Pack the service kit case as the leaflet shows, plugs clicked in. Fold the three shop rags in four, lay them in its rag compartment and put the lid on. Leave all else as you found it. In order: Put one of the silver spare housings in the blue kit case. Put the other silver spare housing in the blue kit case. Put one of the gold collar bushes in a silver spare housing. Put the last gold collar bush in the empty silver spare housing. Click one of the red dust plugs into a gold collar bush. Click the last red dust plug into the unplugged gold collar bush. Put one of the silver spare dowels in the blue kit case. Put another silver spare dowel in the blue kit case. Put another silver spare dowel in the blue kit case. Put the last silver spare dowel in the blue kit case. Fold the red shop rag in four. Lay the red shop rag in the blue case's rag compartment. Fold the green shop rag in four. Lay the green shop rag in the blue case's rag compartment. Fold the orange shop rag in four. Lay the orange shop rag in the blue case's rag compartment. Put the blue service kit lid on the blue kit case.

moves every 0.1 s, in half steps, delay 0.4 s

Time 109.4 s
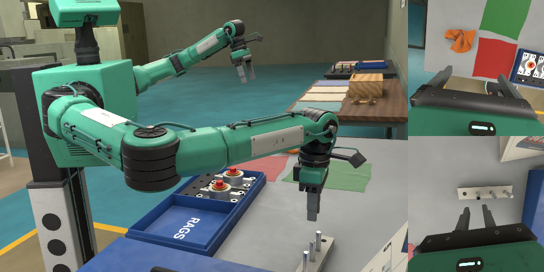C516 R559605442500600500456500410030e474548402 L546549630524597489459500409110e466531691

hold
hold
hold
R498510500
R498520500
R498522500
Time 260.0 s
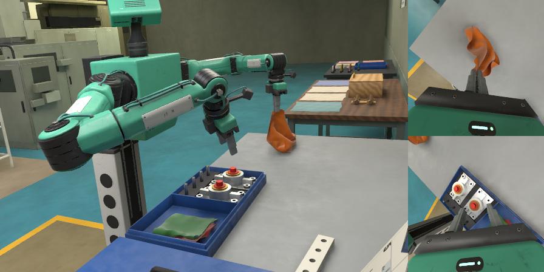C516 R515578505520589541544529415055e419552449 L577586647500600500528500404003e539540733

R519494529506488486500 L495452476500482500500
R519494529506488486505 L495452474500482500500
R519496529506490486500 L493456472500480500500
R517496529505490484497 L491456468500480500500
R517496531505488484500 L489458468500480500500
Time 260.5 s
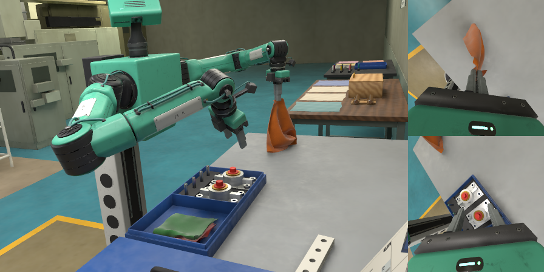C516 R521577514524584549559527424055e425556450 L578572641500600500543500410003e543535728

R517498531506488486500 L489458466500480498500
R519500529506488486500 L489458466500480500500
R519500529506488486500 L489458466500480500500
R517498531506490486500 L489458466500480500500e515464467
R515498531505490484500 L489460466500480500500e511454468
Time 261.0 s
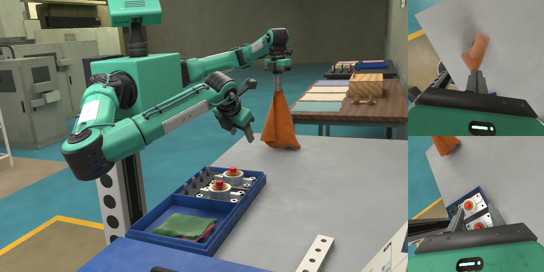C516 R526576521529578555570523432057e430559451 L576561634500600500558500418003e549531720

R515498531505488484505 L487458466500480500500e511458466
R517498531506488486500 L489458466500480500500e509458466
R519500531506488486500 L491458464500480500500e509460466
R517500531506490486500 L489458466500480500500e507460464
R517498531505490484500 L487458466500480498500e505462466
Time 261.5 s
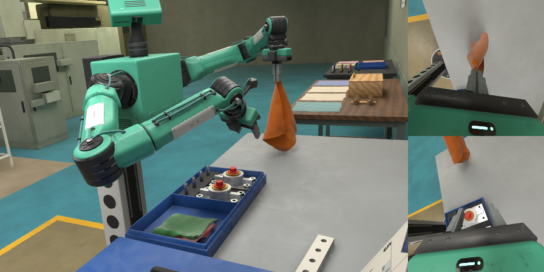C516 R532576530533570563580515442057e435564453 L573549623500600500574500433003e553522712

R515498529505488484500 L487458466500480498500e501458466
R515498531506488486500e522516511 L489458466500480500500e501458464
R515500529506490488503 L491460468498482500500e499460468
R509498520504494492500 L493476482498488500500e497474480
R500498506500498496496 L496492496
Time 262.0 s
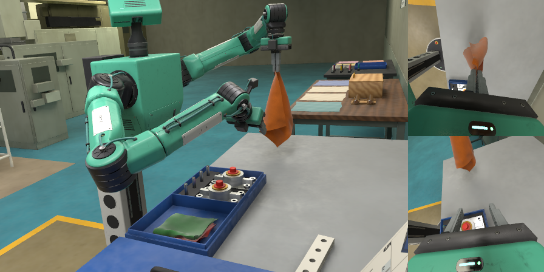C516 R537576539534562571588506452062e440569456 L571538614500600500586500448003e555511703

hold
hold
hold
hold
hold
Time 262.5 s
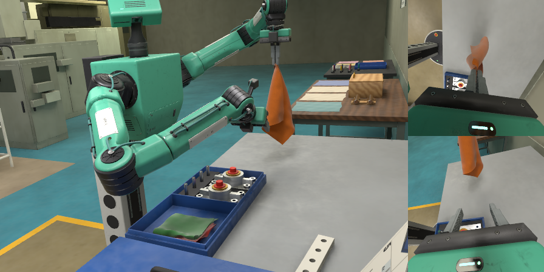C516 R540576544534557574591500458060e444573458 L569532608500600500591500458003e554503697

hold
hold
R496498502
hold
hold
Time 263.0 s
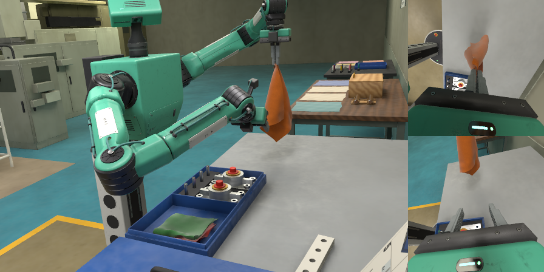C516 R540576543534557574591500458061e444572458 L569532608500600500591500458003e554503697

R498498500
hold
hold
hold
hold
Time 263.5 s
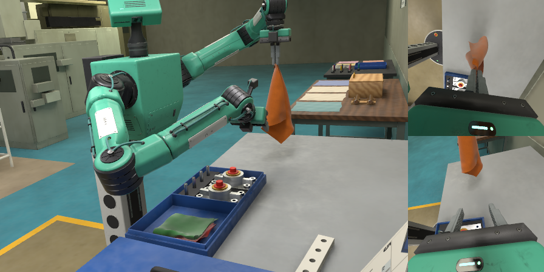C516 R540576544534557574591500458061e444572458 L569532608500600500591500458003e554503697

hold
hold
hold
hold
hold
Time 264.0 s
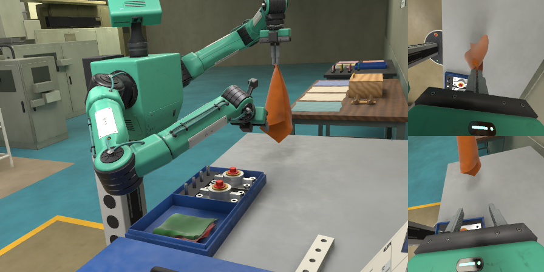C516 R540576543534557574591500458061e444572458 L569532608500600500591500458003e554503697

hold
hold
hold
hold
hold
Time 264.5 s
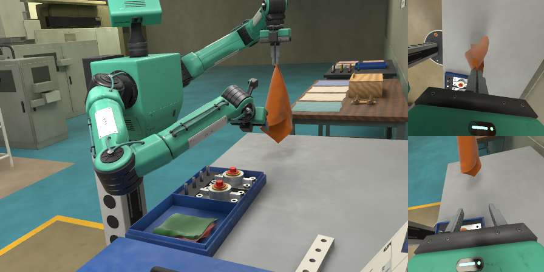C516 R540576543534557574591500458061e444572458 L569532608500600500591500458003e554503697

hold
hold
hold
hold
hold
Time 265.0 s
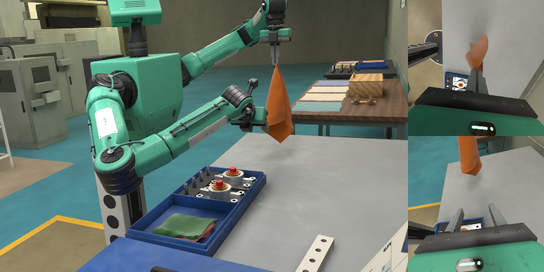C516 R540576543534557574591500458061e444572458 L569532608500600500591500458003e554503697

hold
hold
hold
hold
hold
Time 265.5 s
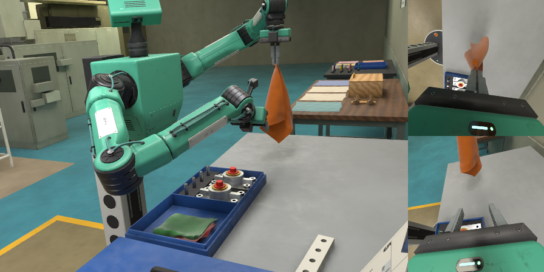C516 R540576543534557574591500458061e444572458 L569532608500600500591500458003e554503697

hold
hold
hold
hold
hold
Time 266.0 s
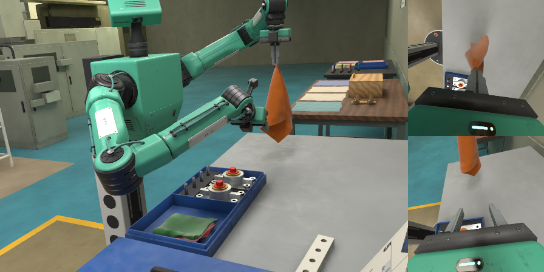C516 R540576543534557574591500458061e444572458 L569532608500600500591500458003e554503697

hold
hold
hold
hold
hold
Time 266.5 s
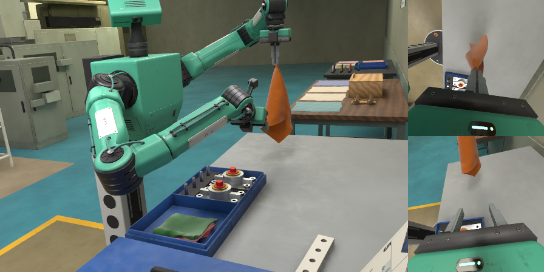C516 R540576543534557574591500458061e444572458 L569532608500600500591500458003e554503697

hold
hold
hold
hold
hold
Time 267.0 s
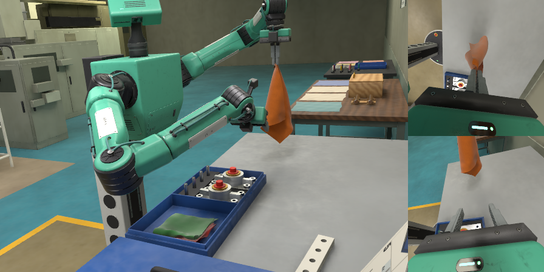C516 R540576543534557574591500458061e444572458 L569532608500600500591500458003e554503697

hold
hold
hold
hold
hold
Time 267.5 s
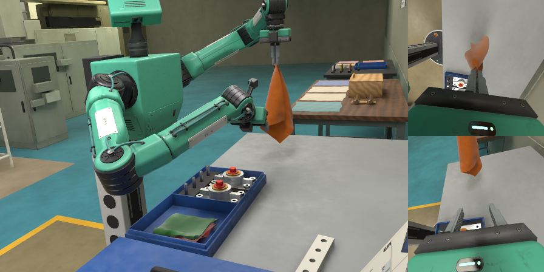C516 R540576543534557574591500458061e444572458 L569532608500600500591500458003e554503697

hold
hold
hold
hold
hold
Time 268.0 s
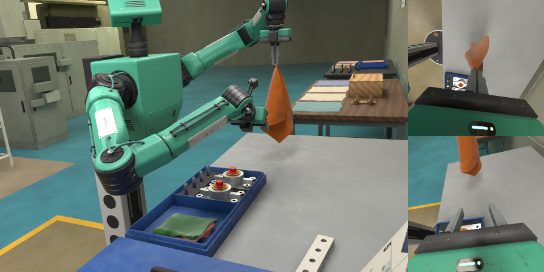C516 R540576543534557574591500458061e444572458 L569532608500600500591500458003e554503697

hold
hold
hold
hold
R500498510500500500503 L498498502500514500500
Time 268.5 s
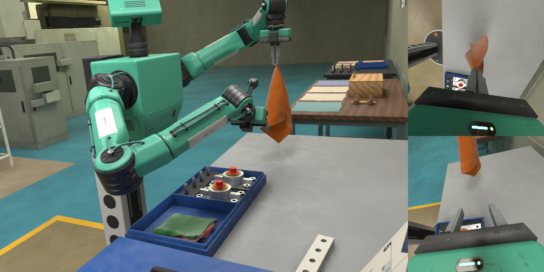C516 R540576543534557574591500458061e444572458 L569532608500600500591500458003e554503697

R505500518502500500497 L498498502500526500500
R507502522 L498498502500530500500
R507502522500500500492 L498498500500532500500e500494496
R507500522 L498500500500532500500
R505500520 L496498500500530500500
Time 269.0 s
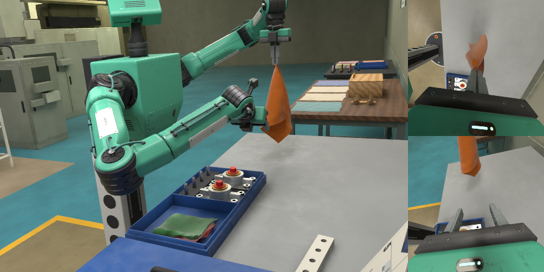C516 R540576545534557575591500458064e444572458 L569532608500600500588500452003e554503697

R505502520 L496498502500532500500
R507502520502500498494 L498498502500532500500
R507500520 L498500502500530500500e496490498
R507500522 L498498500500530500500e492480500
R505500522 L496496500500530498500
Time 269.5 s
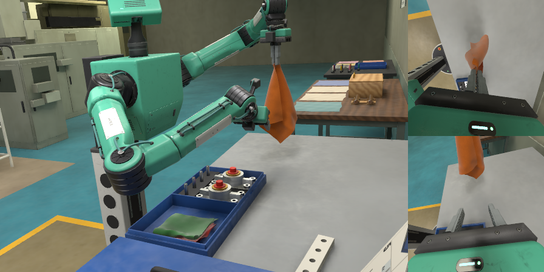C516 R542577550534557575591500458056e449574460 L569531608500600500569500428003e555503697

R505500520500500500497 L496498500500530500500
R507502520 L498500502500532500500
R507502520 L500498500500532500500
R505502520502500500500 L498498500500530500500
R505500520502500498496 L496498500500530500500e502504498
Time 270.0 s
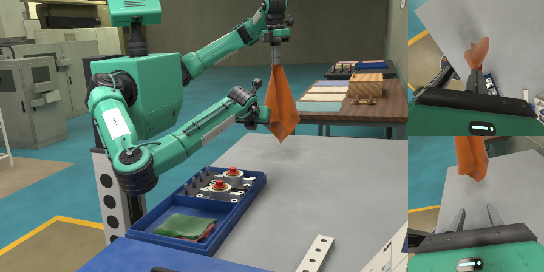C516 R544577555535556575591500458052e453575463 L569531608500600500548500412003e554501697

R505502520 L496498502500530500500
R507500520 L496498502500530500500e498494498
R507500522 L498498500500532500500
R505500522502500500497 L498498500500532500500
R505502520 L498498500500530500500
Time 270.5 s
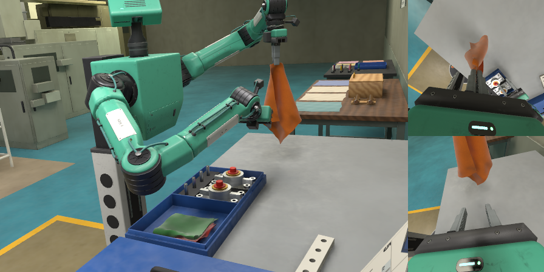C516 R547578561535555576591500458045e457577465 L569532608500600500517500401003e555503697

R505502520 L498498500500530500500e502502498
R505502520 L496498500500532500500e496492500
R507500520500502498496 L496498500500532500500e494486500
R507500520 L496498500498530500500
R505500520 L498498500498530500500
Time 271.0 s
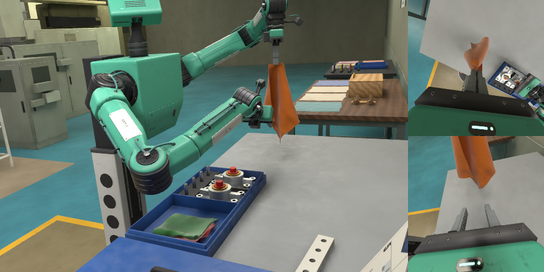C516 R549579567535554577591500459042e461578468 L569532608500600500487500401003e555504696

R505502520502500500500 L498500502500530500500
R507502520502500500497 L498498500500530500500e502500494
R507502520500500500507 L496496500500532500500
R505500520 L496496500500532500500
R505500520e514498510 L496498500500530500500
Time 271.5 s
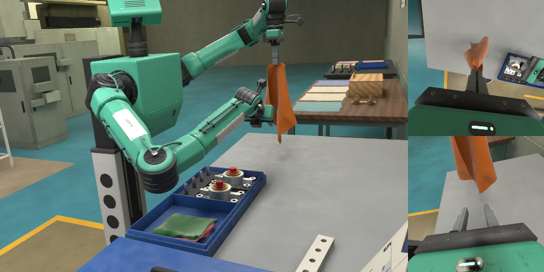C516 R551579572536554576591500458038e465579471 L569532608500600500458500409003e554502697

R505500518e514498510 L498498500500528500500
R502500510502500498500e508500506 L498500500500518500500
R498498504502500498503e502502502
R496498500500500500500
R496498500500500500495
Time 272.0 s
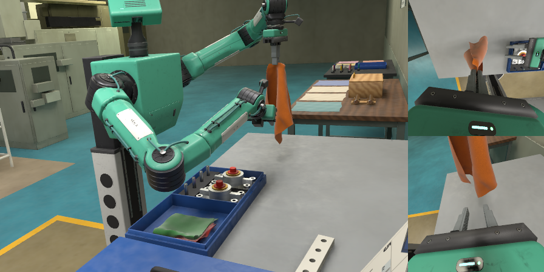C516 R553580578535554577591500458035e469579474 L569531608500600500433500426003e555503697

hold
hold
L496498500
hold
hold
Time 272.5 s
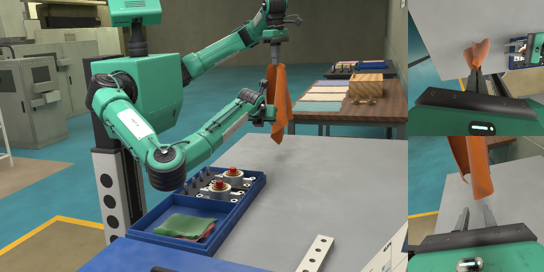C516 R554580579536553577591500458033e470579474 L569532608499600500429500429003e555504697

hold
hold
hold
hold
hold
